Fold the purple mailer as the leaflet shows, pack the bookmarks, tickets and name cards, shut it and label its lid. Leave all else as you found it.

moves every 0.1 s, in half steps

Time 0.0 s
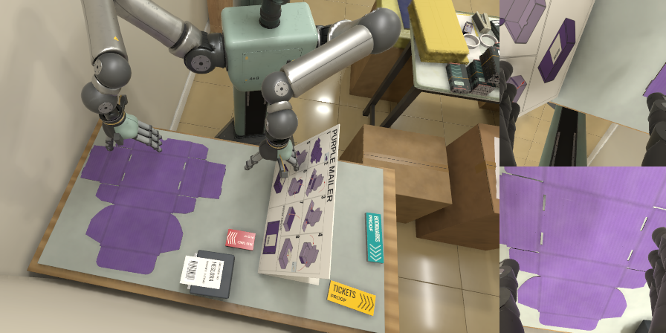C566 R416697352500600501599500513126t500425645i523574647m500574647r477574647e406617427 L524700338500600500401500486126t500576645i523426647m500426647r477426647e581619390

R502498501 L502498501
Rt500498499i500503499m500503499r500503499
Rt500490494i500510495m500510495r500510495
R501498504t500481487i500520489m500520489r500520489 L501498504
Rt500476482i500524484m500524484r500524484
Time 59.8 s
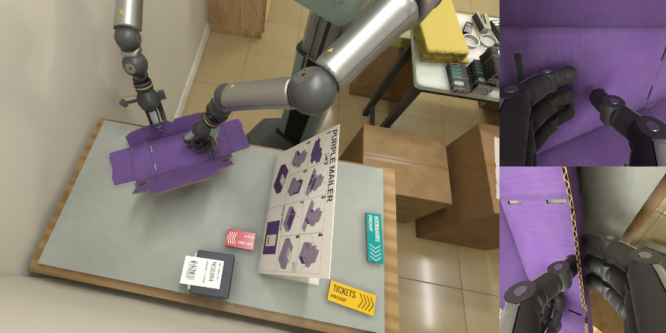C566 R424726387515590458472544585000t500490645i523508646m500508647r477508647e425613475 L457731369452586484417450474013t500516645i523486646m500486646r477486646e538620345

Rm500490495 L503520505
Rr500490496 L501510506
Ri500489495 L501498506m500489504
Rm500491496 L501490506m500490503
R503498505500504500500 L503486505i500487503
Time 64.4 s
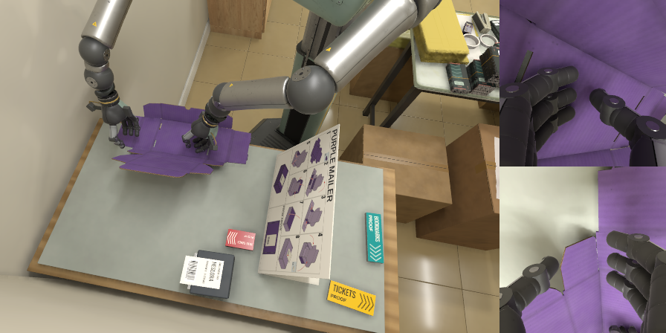C566 R399719371504594467518532593048t500466645i523531647m500532646r477532647e430614452 L456732370452586484418449474012t500516645i523487646m500486646r477486646e537619345

R503536454
R517548477
R523548492 Lm500484504
R514526499
Li500482504
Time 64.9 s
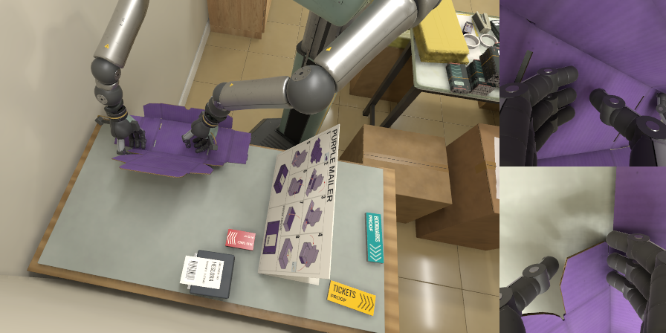C566 R402729364503594467518532593048t500466645i523531647m500532646r477532647e437621442 L456731370452586484418449474013t500516645i523486646m500486646r477486646e537620345

Lr500485504
Li500481505m500483505
R500500500
R500500502
R498500517 Lr500486504
R496496536 Lm500484504
R503494545
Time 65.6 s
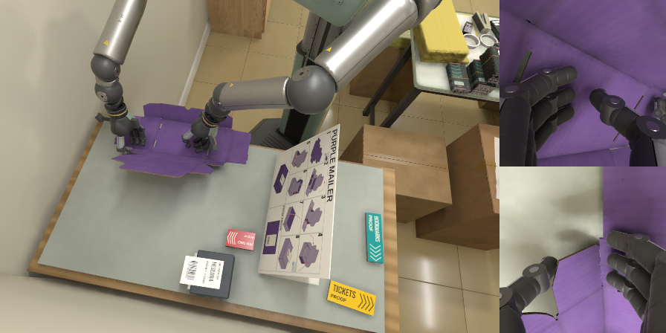C566 R402729368503594467518532593048t500466645i523531647m500532646r477532647e434620447 L456731370452586485418449474013t500516645i523486647m500485647r477485647e537619345

R511492547
R525492541
R537494534 Lr500487504
R545494522
R548496513
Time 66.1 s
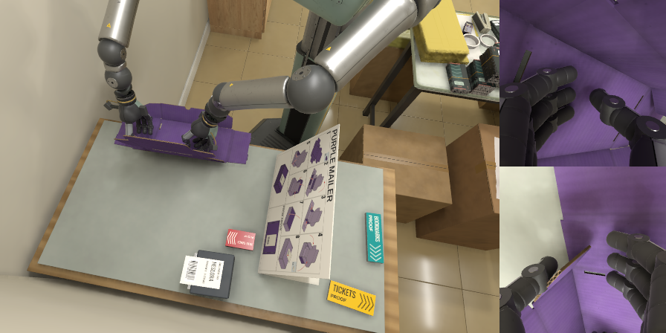C566 R409727378503594467518532593049t500465645i523532647m500532646r477532647e428617461 L456731370452586484418449474013t500516645i523486647m500485647r477485647e537619345

R550496504t500502501
R551496498 Lr500487503
R549498488
R547498482e502498485 Lm500485504
R526498489t500501500
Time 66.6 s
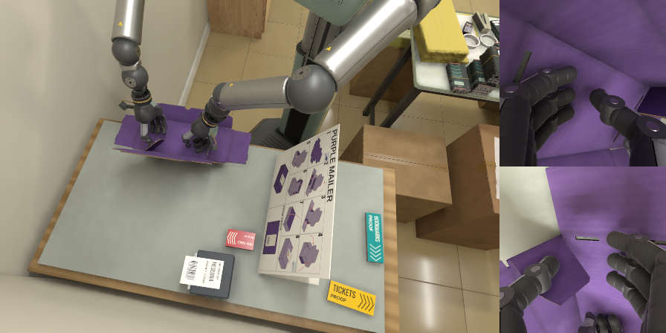C566 R421727378503594467518532593047t500467645i523532647m500532646r477532647e428616463 L456731370452586484418449474013t500516645i523486647m500485647r477485647e537619345

R492498502 Lr500488503
R470498512
R460494514t500499499
R463452509
R473404507
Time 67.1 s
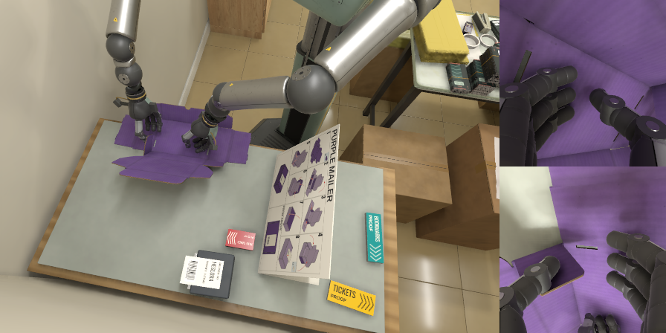C566 R416725379503594467518532593047t500467645i523532647m500532646r477532647e426613466 L456731370452586484418449474013t500516645i523486647m500485647r477485647e537619345

R457416535499500502500t500499500
R432470576496500507500
R424506595494500508500
R433514589494500508500
R448518573494502508500
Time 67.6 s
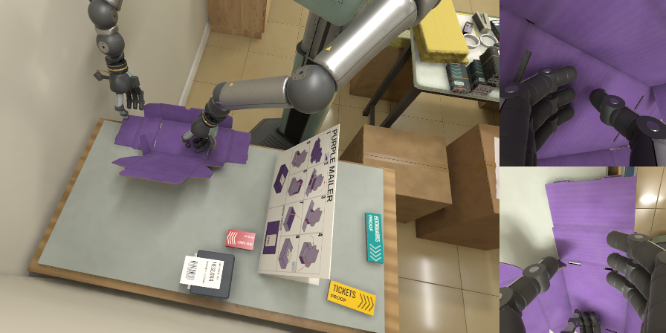C566 R400713398498593463516537592048t500466645i523532647m500532646r477532647e424607485 L456731370452586484418449474013t500516645i523486647m500485647r477485647e537619345

R461522557494502510500e503502545 Li500482504r500489503
R474540546 Lm500485503
R484560537499500502500
R498568519
R514560499 Lm500485504
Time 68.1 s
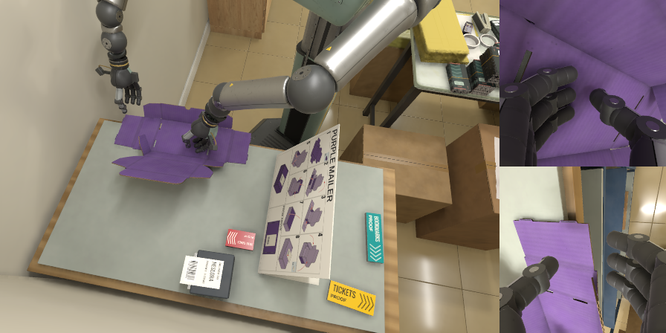C566 R393726409494591460515540590048t500466645i523532647m500532646r477532647e425612491 L456731370452586484418449474013t500516645i523486646m500486646r477485647e537620345

R517538494
hold
Li500481505
hold
R501500498
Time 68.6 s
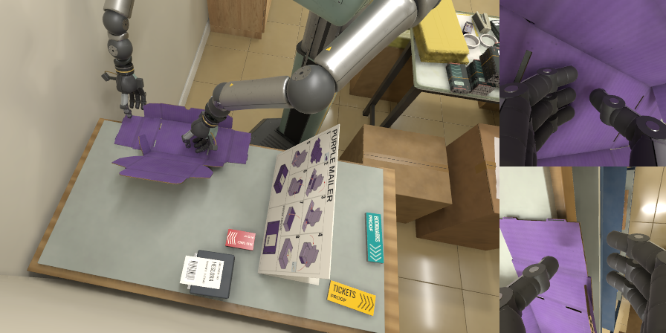C566 R395730409494591460515541590048t500466645i523532647m500532646r477532647e426615489 L456731370452586484418449474013t500516645i523486646m500486646r477485647e537620345

R522500490
R549500482500498500500
R542494471501490498500
R517484461502478493500
R505478453504466491500
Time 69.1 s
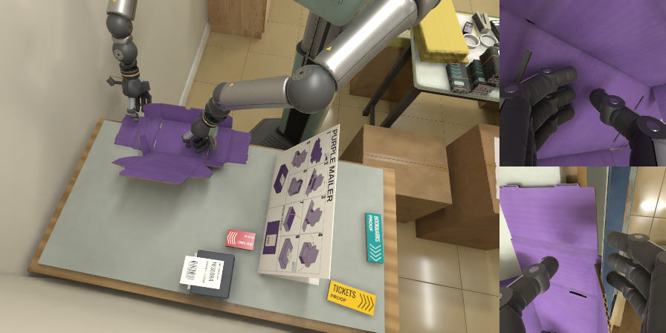C566 R403729403499592460508540591048t500466645i523532647m500532646r477532647e425614486 L456731370452586484418449474013t500516645i523486646m500486646r477485647e537620345

R509478452503458489500
R518478454501454487500 Li500480505
R525478459500454490500 Lr500489503
R533482465500456492500
R537486468501456494500
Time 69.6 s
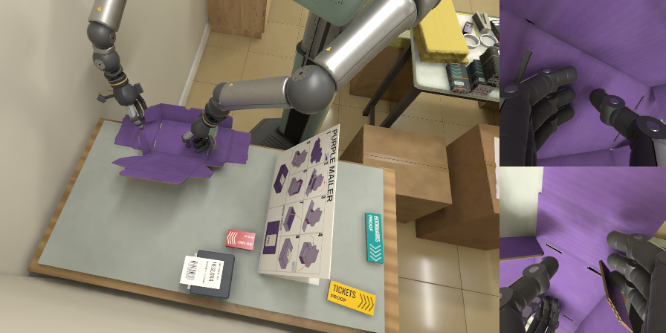C566 R408723392524591466474540588048t500466645i523532647m500532646r477534647e426612468 L456731370452586484418449474013t500516645i523486646m500485646r477485647e537619345

R543488473499456496500r500497499
R549490480498456500500
R550494488499458504500
R552498495499458504500r500497500
R553500499497456505500
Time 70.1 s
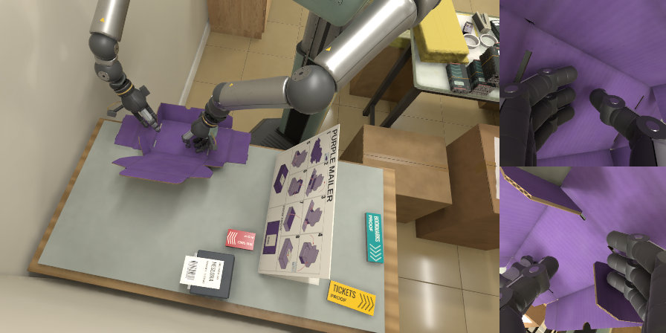C566 R419721387534591476443540572048t500466645i523532647m500532646r477532646e427608457 L456731370452586484418449474013t500516645i523486646m500486646r477485647e537619345

R551504506497458505500
R543506508497464505500
R533508510497476503500 Lm500485505
R503506497500500498500
R468506485503526497500
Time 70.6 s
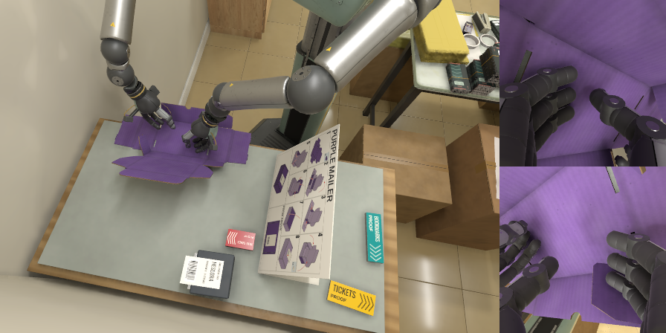C566 R429723388537591484424540552048t500466645i523532647m500532646r477531646e428607454 L456731370452586484418449474013t500516645i523486647m500486647r477485647e537620345

R451506483505540495500 Lr500490503
R448508490504544493500
R444500506503534495500r500501500 Li500479505
R441488521501520498500
R457488519r500502500
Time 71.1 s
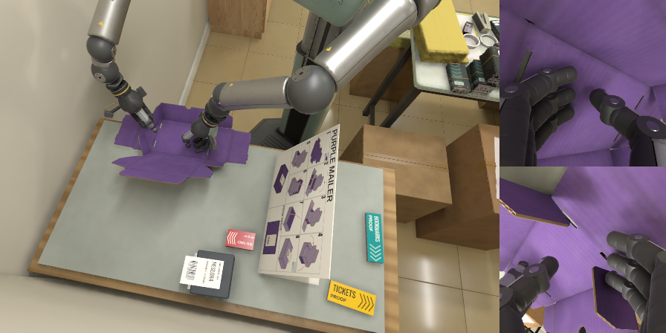C566 R415723388535590476446541574048t500466645i523532647m500532646r477531646e428611456 L456731370452586484418449474013t500516645i523486647m500486647r477485647e537619345

Lm500485504
R500500500r500501500
hold
hold
hold
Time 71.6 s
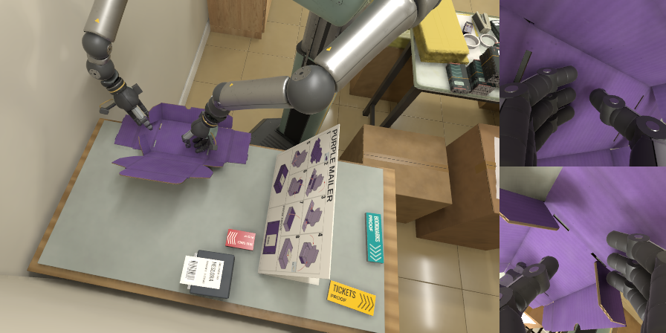C566 R412722389535590475446541574048t500466645i523532647m500532646r477532646e428610457 L456731370452586484418449474013t500516645i523486647m500485647r477485647e537619345

R501500498500502500500 L508528500
L508528498 B499499501
R500500498 L507528496r500491503 B498498502
R499500496 L507528494 B497497503
R499500496 L507528494502502500500 B497496503
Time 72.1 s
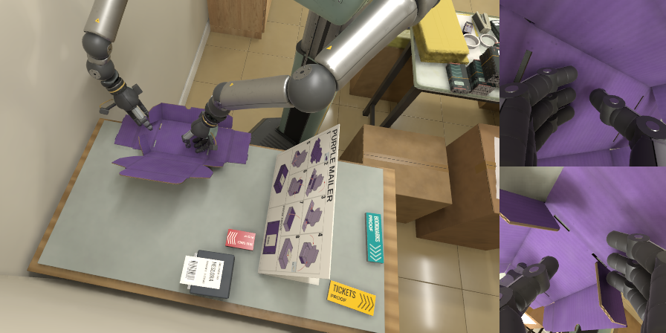C566 R413722389535590475446541574048t500466645i523532647m500532646r477532646e428611457 L456731370452586484418449474013t500516645i523486647m500486647r477485647e538619346

R499500494500502500500 L506528492 B496495503
R499500494 L504528491500502498500 B495494504
R499500494500502500500 L504528491500504498500 B494493505
R498498492500502500500 L503528489 B493492506
R498500492500504500500 L503528489502502500500 B493492506
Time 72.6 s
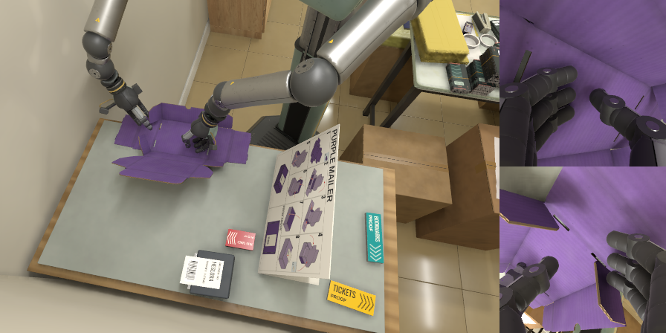C566 R412722389535590475447541574048t500466645i523532647m500532646r477532646e428611458 L456731370452586484418450474013t500516645i523486647m500485647r477485647e539619350

R498500490 L503528487502504500500 B493491507
R498500490500504500500 L501528487 B492491508
R497500488 L501528485500504500500 B491490508
R498500490500502500500 L500528484500504500500 B491489508
R497500488500504500500 L502528483502504500500 B491489508
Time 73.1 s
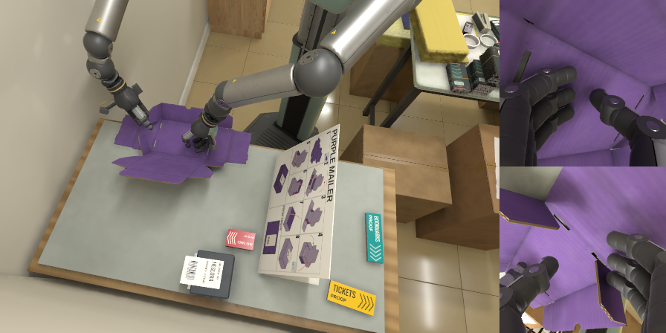C566 R412722389535590475447541574048t500466645i523532647m500532646r477532646e427612459 L456731370452586484418450474013t500516645i523485647m500485647r477485647e541618355

R495500487 L500528484502504500500r500492502 B490488509
R495500487500504502500 L500528482500504500500m500486503 B490488509
R495500487500504502500 L498528482500504500500 B489487510
R495500489500504500500 L498528482502504500500 B489487510
R497500488500504500500 L498528482502506500500 B489487510
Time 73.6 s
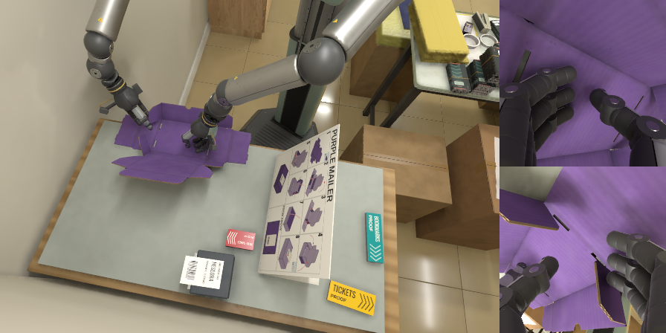C566 R412722390534591475447541574048t500466645i523532647m500532646r477532646e428613460 L456731370452587484417450474014t500516645i523485647m500485647r477485647e544618363

R495500487500504500500 L500528482 B490488510
R495502487500504500500 L500530482502504501500r500493502 B490488510
R497502486500504500500 L500530482502506501500 B489487510
R497500486500504500500 L499530480500506500500i500481504r500494502 B489487510
R495500489500504500500 L498530482m500487503 B489488509
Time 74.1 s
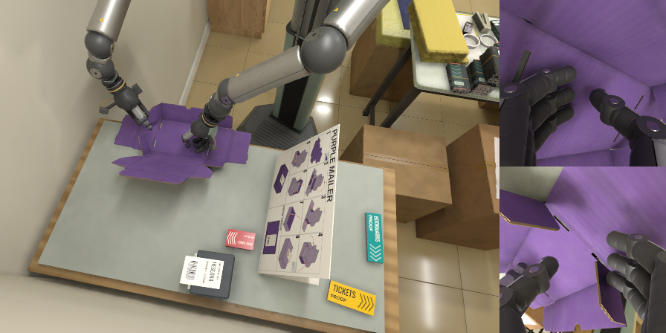C566 R412722389534591475447541574048t500466645i523532647m500532646r477532646e428614461 L456731370452586484418450474014t500516645i523485647m500485647r477485647e546618371

R495502489500504500500 L500530482502504500500i500481505m500488504 B490488509
R497502486500504500500 L500530482502506501500 B490488509
R497500486500504500500 L498530484r500494503 B491488509
R497500488502504500500 L498530484502504500500 B491489508
R495500489 L498530484502504500500 B491490508
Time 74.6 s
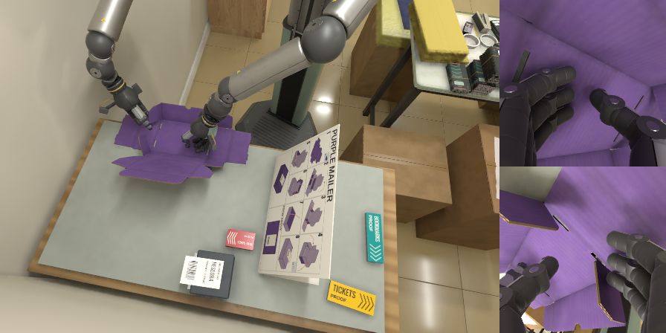C566 R412722389534591475447541574048t500466645i523532647m500532646r477532646e429616462 L456731370453587485417450474014t500516645i523485647m500484647r477484647e547618380

R495502489500502500500 L499530486500504502500i500482505r500495502 B491490508
R498500490500504500500 L501530485500504502500m500489503 B492491507
R498500492 L501530487 B493492506
R498502492500502500500 L501530489502502500500 B494492506
R500502490500502500500 L501530489i500483504m500490503r500496501 B494493506
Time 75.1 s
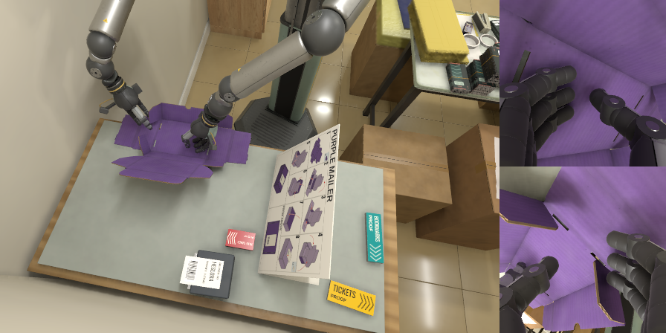C566 R412722390534591475447541574048t500466645i523532647m500532646r477532646e430617462 L456731370452587485417450474014t500516645i523485647m500485647r477485647e547619386

R498502492 L500530492500502500500 B495494505
R499502494500502500500 L502530491 B496495504
R499500494 L502530493502502501500 B496495503
L502530493502502501500r500496502 B497497502
Li500483505 B498498502
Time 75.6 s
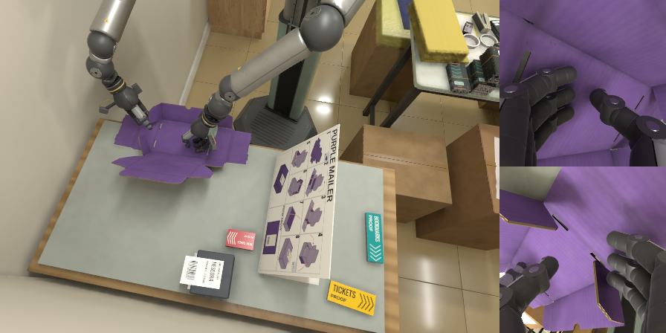C566 R412722390535590475447541574048t500466645i523532647m500532646r477532646e431618463 L456731370452587484417450474014t500516645i523485647m500485647r477485647e547619390

L501530498
R501502496 Lm500490504r500496502 B499499501
hold
hold
L504528499
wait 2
